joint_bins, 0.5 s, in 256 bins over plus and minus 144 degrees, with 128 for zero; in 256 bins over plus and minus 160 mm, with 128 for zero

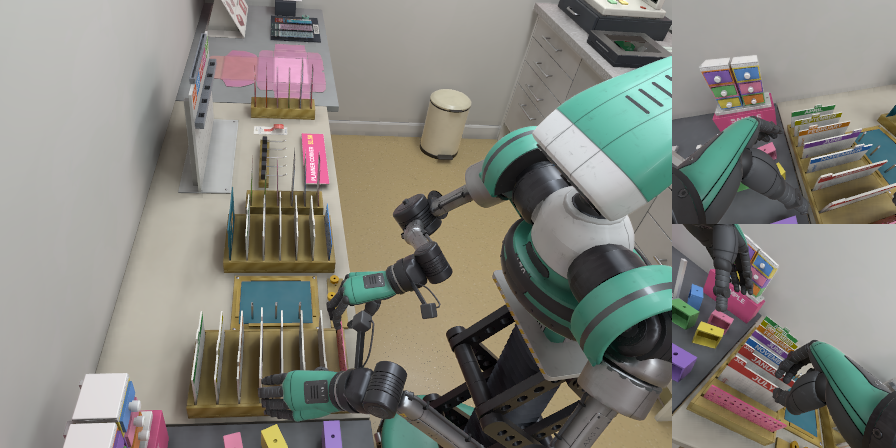R joints 39 24 -58 128 -5 -103 63, 435 -29 144, 27 -3 -96, 96 -8 27, 13, tips 15 33 124, 23 61 125, 6 60 125, -10 40 66, -21 39 60. L joints 31 24 -14 107 44 -77 37, 547 114 170, 0 -56 -83, -100 0 -1, 96, tips 15 12 123, 21 -106 124, 4 -106 125, -13 -107 122, -28 -104 102. Torso joints 301. Base. Camera 640 632 1001, -18 -73 -65, -98 16 9

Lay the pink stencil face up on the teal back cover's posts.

125 130 125 126 125 133 131 34 128 128 128 128 128 128 128 128 128 128 128 128 128 128 128 128 128 128 128 128 128 128 255 128 128 128 128 128 128 128 128 128 128 128 128 128 128 128 128 128 128 128
